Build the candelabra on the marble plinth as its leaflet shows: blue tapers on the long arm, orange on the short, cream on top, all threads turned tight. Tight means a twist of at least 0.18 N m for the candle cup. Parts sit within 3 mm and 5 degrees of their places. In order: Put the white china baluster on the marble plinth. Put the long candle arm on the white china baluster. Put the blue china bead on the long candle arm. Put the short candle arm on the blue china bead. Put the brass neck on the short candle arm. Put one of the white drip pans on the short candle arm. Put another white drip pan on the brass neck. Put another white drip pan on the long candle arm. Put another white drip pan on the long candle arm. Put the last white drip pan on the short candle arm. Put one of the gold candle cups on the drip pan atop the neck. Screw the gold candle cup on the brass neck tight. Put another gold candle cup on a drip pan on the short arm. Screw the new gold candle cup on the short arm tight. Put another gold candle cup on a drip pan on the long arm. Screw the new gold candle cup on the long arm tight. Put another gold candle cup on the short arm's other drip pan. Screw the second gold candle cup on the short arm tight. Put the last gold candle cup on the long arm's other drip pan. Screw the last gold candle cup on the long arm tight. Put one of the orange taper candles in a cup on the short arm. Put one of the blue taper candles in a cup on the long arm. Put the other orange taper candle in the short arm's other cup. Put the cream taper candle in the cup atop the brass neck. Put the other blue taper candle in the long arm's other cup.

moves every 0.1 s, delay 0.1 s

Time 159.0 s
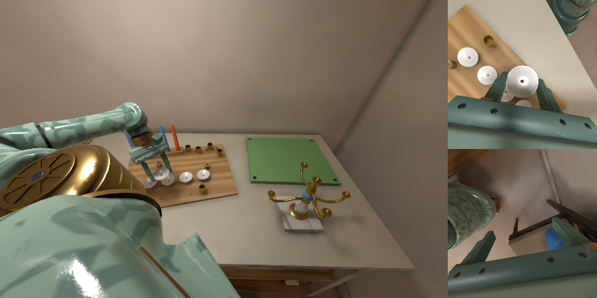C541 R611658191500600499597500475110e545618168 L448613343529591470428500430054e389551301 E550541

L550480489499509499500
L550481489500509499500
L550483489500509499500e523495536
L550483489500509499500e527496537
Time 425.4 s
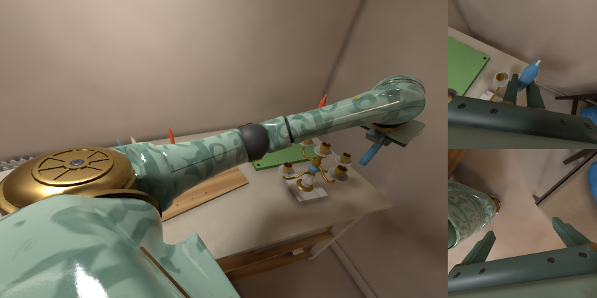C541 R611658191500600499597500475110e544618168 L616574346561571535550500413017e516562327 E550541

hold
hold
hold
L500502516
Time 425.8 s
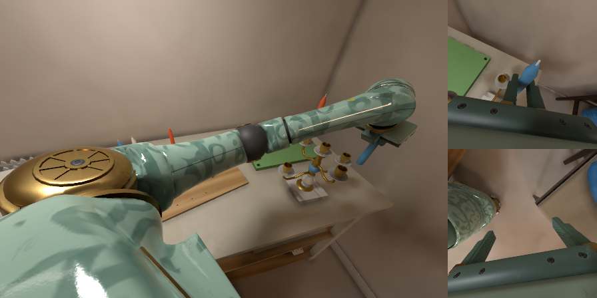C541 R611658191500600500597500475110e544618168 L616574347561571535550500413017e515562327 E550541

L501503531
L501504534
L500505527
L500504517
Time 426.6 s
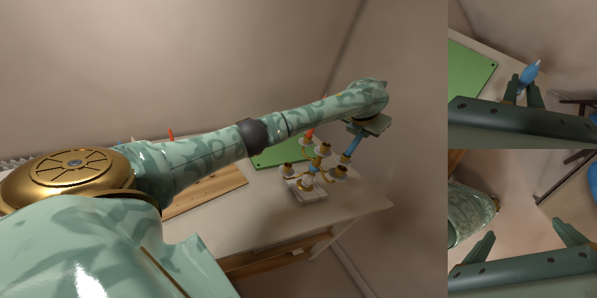C541 R611658191500600499597500475110e544618168 L617579363561571535550500413017e515560328 E550541

L500505499
L500503499
hold
hold
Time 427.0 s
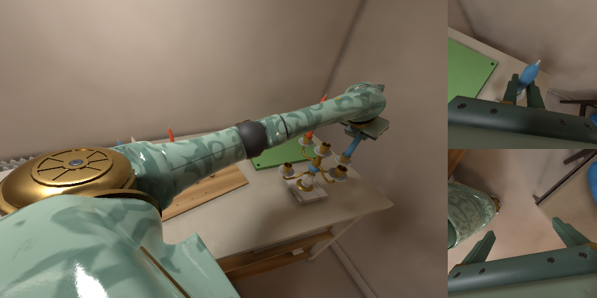C541 R611658191500600499597500475110e544618168 L617581362561571535550500413017e515560328 E550541

L499505500
L499510500
L500510500
L500507500
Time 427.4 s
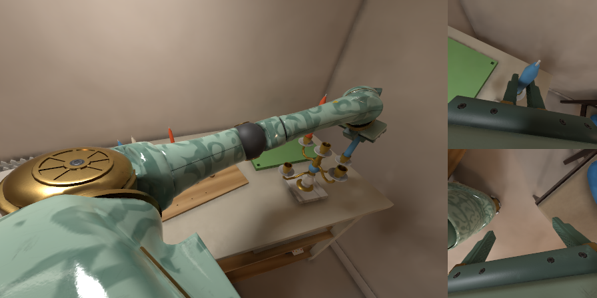C541 R611658191500600499597500475110e544618168 L617584363561571535550500413017e514562328 E550541

hold
hold
hold
L500503500500499500519
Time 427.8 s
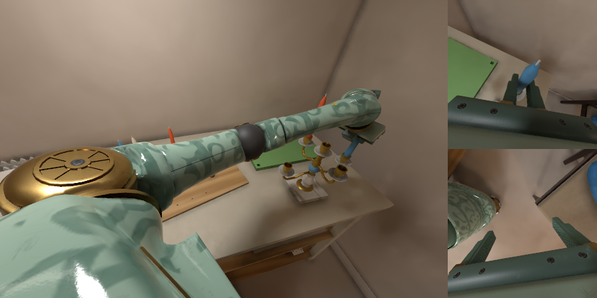C541 R611658191500600500597500475110e545618168 L617585363562570535550500413017e514562328 E550541

hold
L500500500500500500500
hold
L496494497
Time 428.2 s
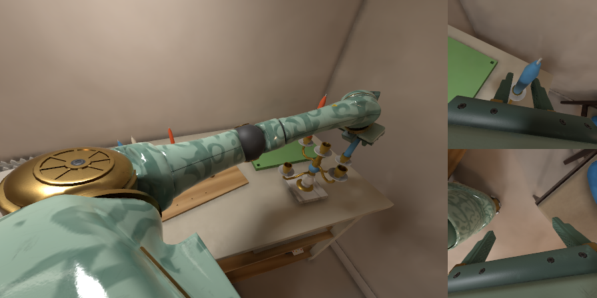C541 R611658191500600499597500475110e544618168 L617585363561571536550500414036e514563328 E550541

L489488494
L479484493500498501500
L468483493499496501500
L458486496499493502500
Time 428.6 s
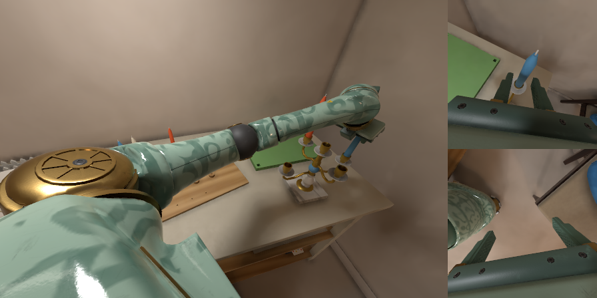C541 R611658191500600500597500475110e544618168 L609579360560571537553500415036e508565332 E550541

L449491500499490502500
L445495503498488502500e469515514
L443497504498488503500e469514512
L443499505498487503500
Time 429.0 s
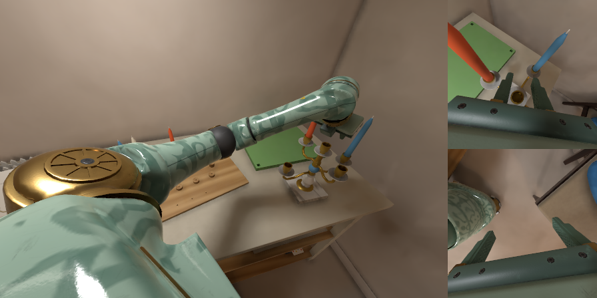C541 R611658191500600500597500475110e545618168 L586576360552573545566500424036e494572338 E550541

L443501506498486503500
L443502508497485503500
L443503508497484503500
L442504509497483503500
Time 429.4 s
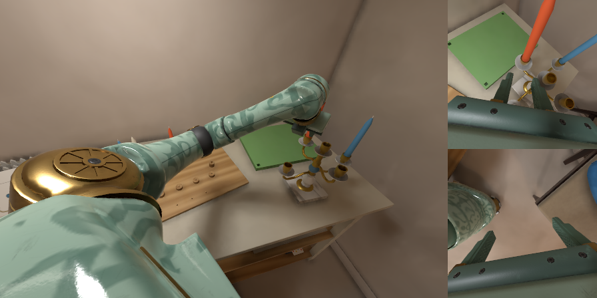C541 R611658191500600500597500475110e545618168 L561577363540575552580499440036e478574343 E550541

L442506510497482503500
L443507510497482503500
L443507510497482502500
L442508511497482502500
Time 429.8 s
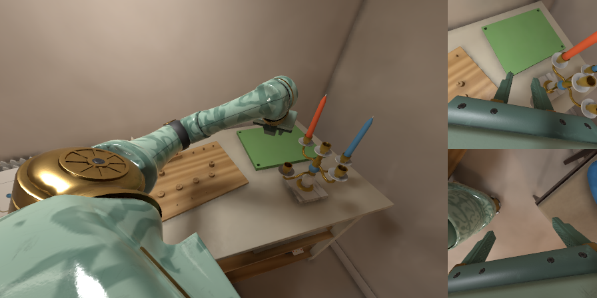C541 R611658191500600500597500475110e545618168 L540579366526578557591499460036e465571346 E550541

L442509512498481502500e456485502
L443510512498482502500e455485498
L444510512498483501500e454482495
L444511512498483501500
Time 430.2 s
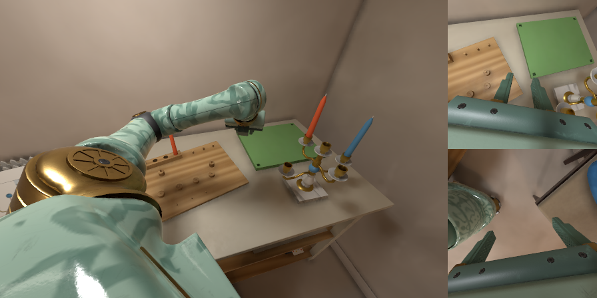C541 R611658191500600500597500475110e545618168 L513584371508580560599499488036e440563346 E550541

L444512513498484501500
L445512513498485501500
L445513513499486500500
L447513514499487500500
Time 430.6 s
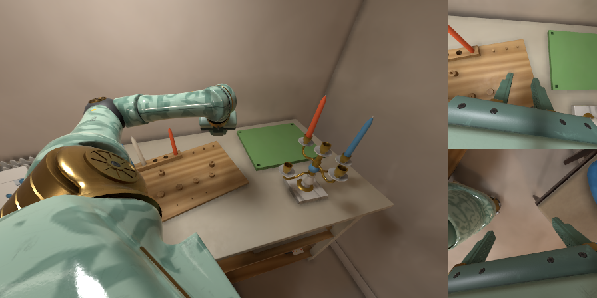C541 R611658191500600500597500475110e545618168 L489589377494581558599499510036e420547340 E550541

L448513514499488500500
L448514514499489500500
L449515515499491500500
L451516516499494500500
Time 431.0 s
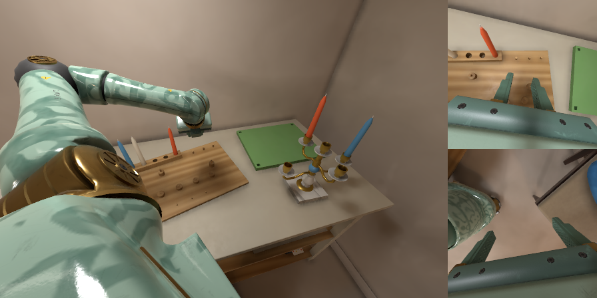C541 R611658191500600500597500475110e545618168 L467596383485582556597500526036e411524331 E550541

L453517516
L458516515
L464514513e494494491
L472513511
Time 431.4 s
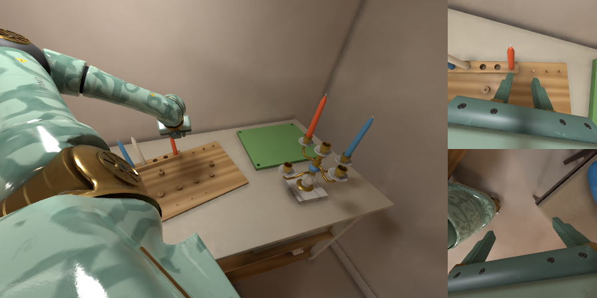C541 R611658191500600500597500475110e545618168 L450602389484582555596500528036e409518327 E550541

L480511509
L488507506
L495502503
hold
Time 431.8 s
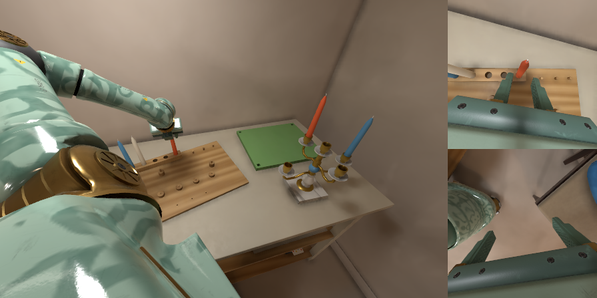C541 R611658191500600499597500475110e545618168 L442607393484582555596500528036e407517325 E550541

hold
L500500499
L499504502
L498510507501500500500
L497516511
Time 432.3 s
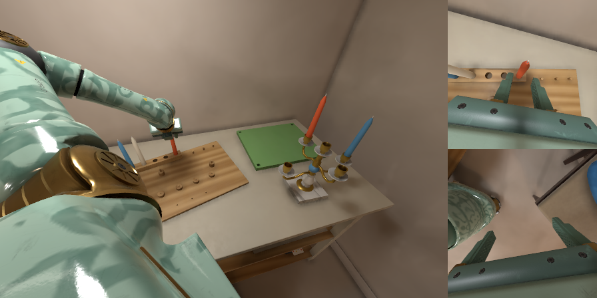C541 R611658191500600500597500475110e545618168 L442608394484582555596500528036e408519327 E550541

L496519513
L496518512
L497515510
L498509506
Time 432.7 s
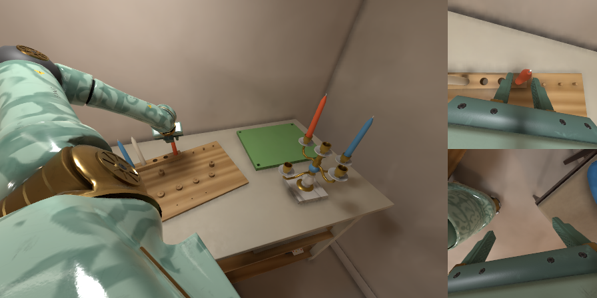C541 R611658191500600499597500475110e545618168 L440615398484582555596500528036e409524329 E550541

L499503502
L499500500
hold
hold
L500500500500500500476
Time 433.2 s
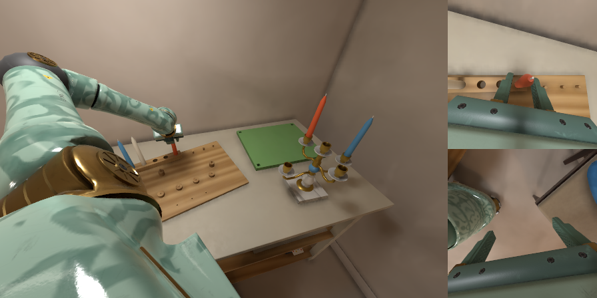C541 R611658191500600499597500475110e545618168 L440617400484582555596500528036e409526330 E550541

hold
hold
hold
L500493500
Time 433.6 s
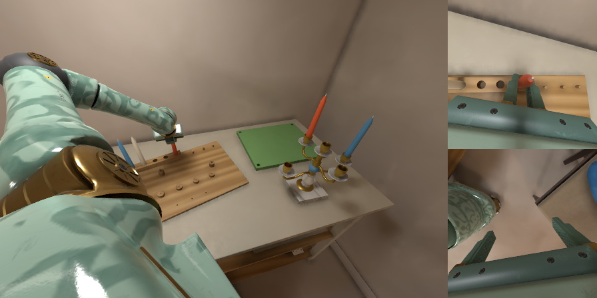C541 R611658191500600499597500475110e545618168 L440617400484582555596500528017e409526330 E550541

L501483500
L505473498500501500500
L514467497500503500500
L527467494500507500500
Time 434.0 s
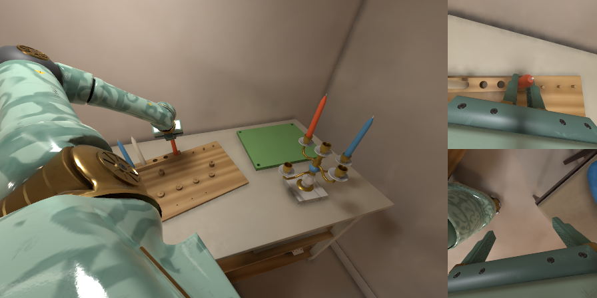C541 R611658191500600499597500475110e545618168 L441609400484582555596500527017e409521328 E550541

L539471491500510500500e499497498
L547474488500512500500e501502502
L550476486500514500500e503506505
L550477484500514500500e502510506
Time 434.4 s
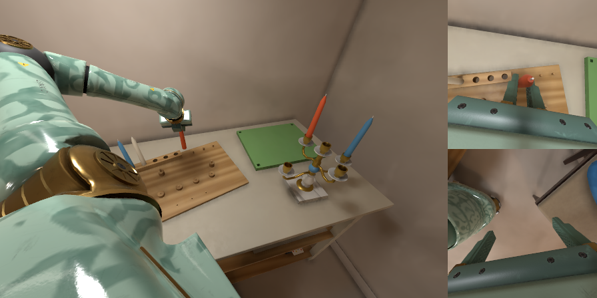C541 R611658191500600499597500475110e545618168 L459597395493582557599501512017e409521328 E550541

L550477483500515499500
L549478482499516499500
L549479480499516500500
L549480478500517500500
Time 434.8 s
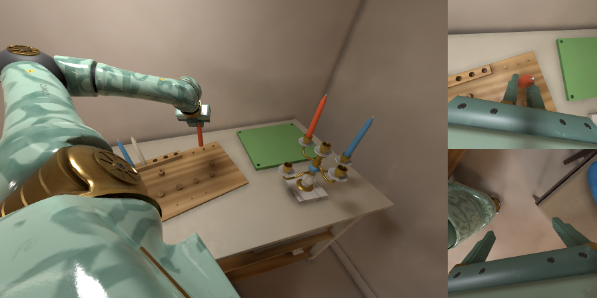C541 R611658191500600499597500475110e545618168 L478588389505582557600500492017e410525331 E550541

L549480477500518499500
L549480476500519499500
L548481476500519499500
L547482475500519500500
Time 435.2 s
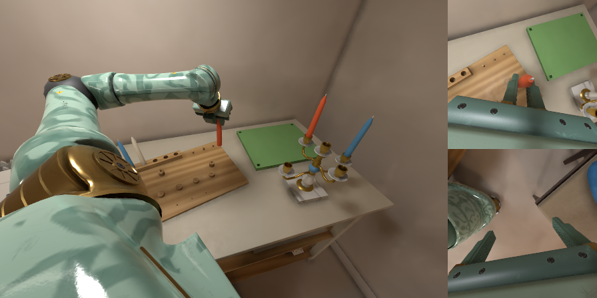C541 R611658191500600499597500475110e545618168 L499579379520582554594500466017e417541338 E550541

L546483474500519500500
L545483472500519500500
L545484471500519499500
L545484469500519499500
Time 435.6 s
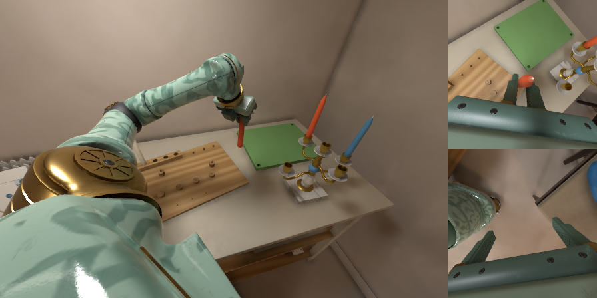C541 R611658191500600499597500475110e545618168 L519571368534582546580501441017e435558346 E550541

L544485468500519500500
L544485467500519500500
L544486465499518499500
L544487464499517499500
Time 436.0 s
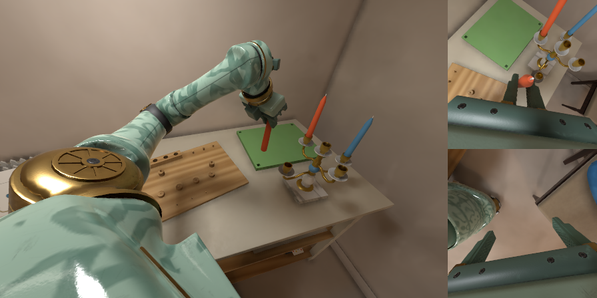C541 R611658191500600499597500475110e545618168 L541564353546582533558501418017e460560350 E550541

L543488464500517499500e548501496
L542489463500516499500e548501493
L542490463499515499500e547500490
L542492463500514499500e546500487
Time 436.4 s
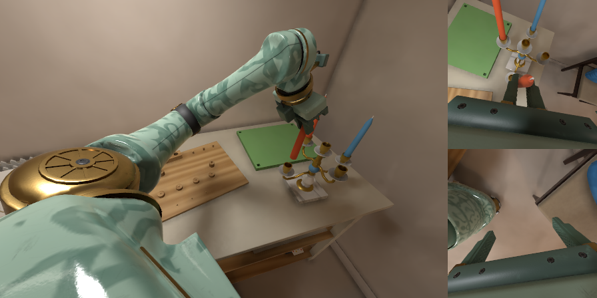C541 R611658191500600499597500475110e545618168 L557560339553582522538500408017e476560349 E550541

L541495463500513499500e544501484
L537499467500511499500e539504482
L534502474499509499500
L527506484499508499500
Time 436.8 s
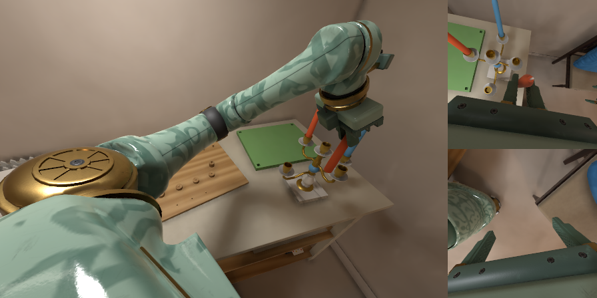C541 R611658191500600499597500475110e544618168 L577558322556582510518500402017e499560340 E550541

L519510496500506499500
L511509502500503499500
hold
hold
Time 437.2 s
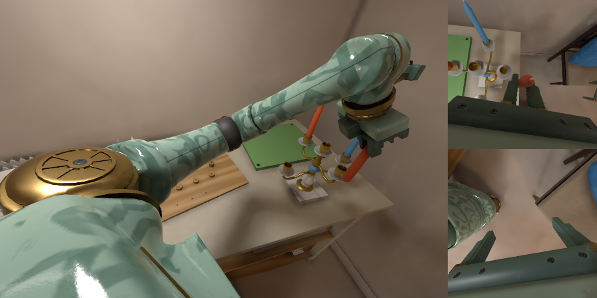C541 R611658191500600499597500475110e544618168 L585561320557582506510500401017e502564337 E550541

L500500500500500500500
L500500500
hold
L503500508
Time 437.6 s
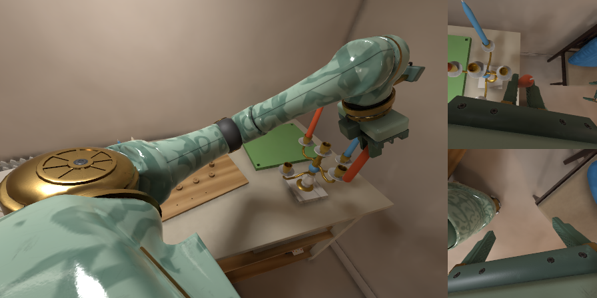C541 R611658191500600499597500475110e545618168 L585561320557582506510500401017e502564337 E550541

L511501522
L515503530
L514504528e506505494
L510504521
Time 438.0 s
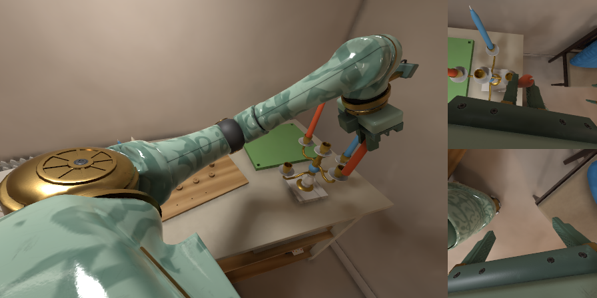C541 R611658191500600499597500475110e544618168 L589562329557582505510500401017e504565335 E550541

L506505512
L503505505
L500505501
L499505500
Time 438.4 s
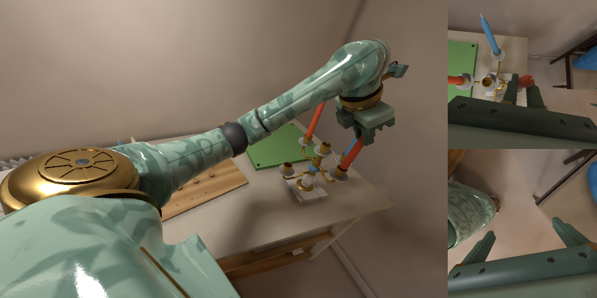C541 R611658191500600499597500475110e545618168 L592565334557582506510500401017e505566334 E550541

L499506500
L500504500
hold
L500500499
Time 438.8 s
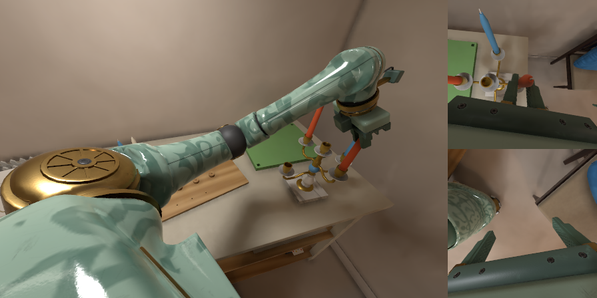C541 R611658191500600499597500475110e545618168 L592567334557582506510500401017e504567334 E550541

hold
hold
L499504500
L499509500
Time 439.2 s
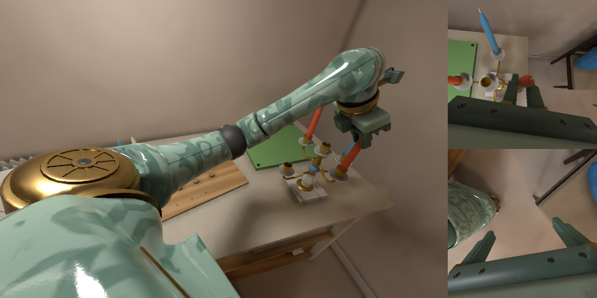C541 R611658191500600499597500475110e545618168 L592567334557582506510500401017e504568334 E550541

L499510500
L500508499
L500504500
hold
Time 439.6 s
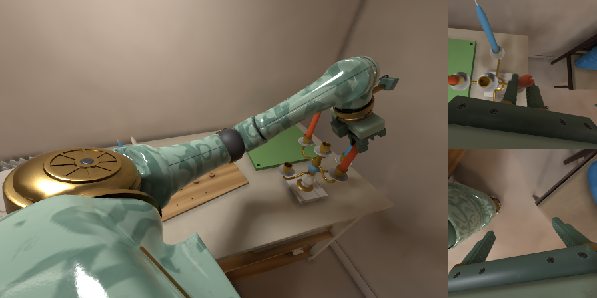C541 R611658191500600499597500475110e545618168 L592570334557582506510500401017e503570333 E550541

hold
L500502500499500500519
hold
L500502500500500500500
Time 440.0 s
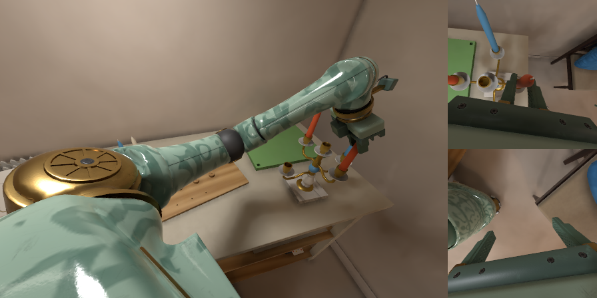C541 R611658191500600499597500475110e545618168 L592571334557582506510500401035e503571333 E550541

hold
L498498499
L493491499
L486483500
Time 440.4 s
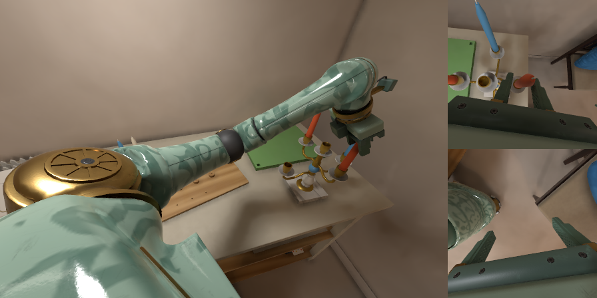C541 R611658191500600499597500475110e544618168 L591570334558582506510500401036e502570334 E550541

L476481507500496501500
L467485515500492502500
L460494524499489502500e470496517
L455502529499486502500e463500517
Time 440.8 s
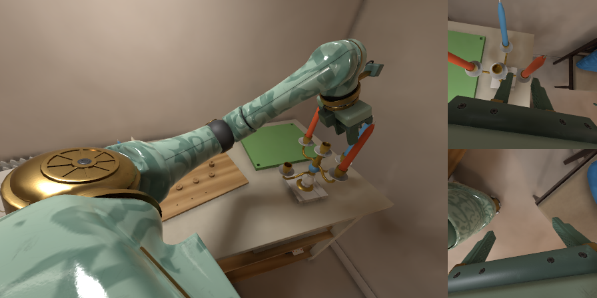C541 R611658191500600500597500475110e544618168 L578564340555582512521500402036e493567341 E550541

L453507531499485503500e459500516
L452509531499485503500
L452511529499484503500
L451512528499483503500
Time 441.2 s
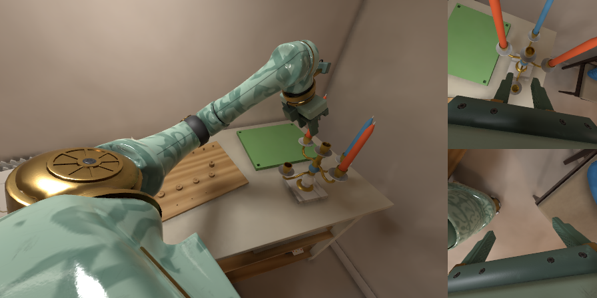C541 R611658191500600500597500475110e545618168 L557568353549584522542499409036e474567347 E550541

L450512526499482503500
L450512524498481503500e455496503
L451512523498481503500
L453512521499481503500
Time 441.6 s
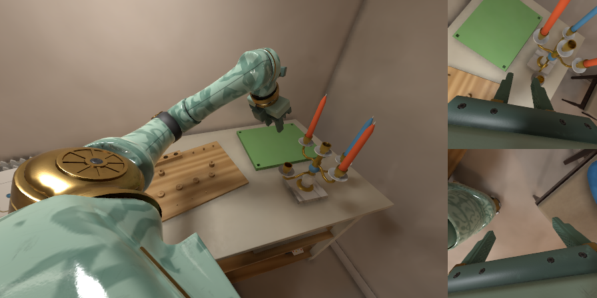C541 R611658191500600500597500475110e545618168 L539572362540586531562499422036e459566348 E550541

L453512519499481502500
L454512517499481502500
L455512516499481502500
L456511515499481501500
